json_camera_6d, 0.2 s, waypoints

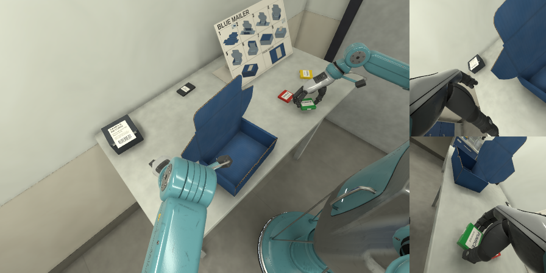R 416 -137 808, 9 56 82, -99 10 4, 53, tips 15 8 124, 21 76 126, 4 76 125. L -74 117 505, 9 57 82, 73 52 -44, 96, tips 15 12 123, 21 -105 125, 4 -106 126. Base. Camera 675, -10 -57 -82
{"right": {"position": [0.416, -0.137, 0.808], "rotation": [0.062, 0.819, -0.570, -0.994, 0.103, 0.039], "gripper": 0.053, "thumb": [0.015, 0.008, 0.124], "index": [0.021, 0.076, 0.126], "middle": [0.004, 0.076, 0.125]}, "left": {"position": [-0.074, 0.117, 0.505], "rotation": [0.680, -0.633, 0.369, 0.728, 0.522, -0.445], "gripper": 0.096, "thumb": [0.015, 0.012, 0.123], "index": [0.021, -0.105, 0.125], "middle": [0.004, -0.106, 0.126]}, "base": [0.000, 0.000, 0.000]}

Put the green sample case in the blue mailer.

{"right": {"position": [0.415, -0.146, 0.795], "rotation": [0.063, 0.818, -0.572, -0.994, 0.103, 0.038], "gripper": 0.036, "thumb": [0.016, 0.032, 0.121], "index": [0.020, 0.062, 0.123], "middle": [0.004, 0.069, 0.123]}, "left": {"position": [-0.074, 0.117, 0.505], "rotation": [0.680, -0.633, 0.369, 0.728, 0.522, -0.445], "gripper": 0.096, "thumb": [0.015, 0.012, 0.123], "index": [0.021, -0.105, 0.125], "middle": [0.003, -0.106, 0.126]}, "base": [0.000, 0.000, 0.000]}
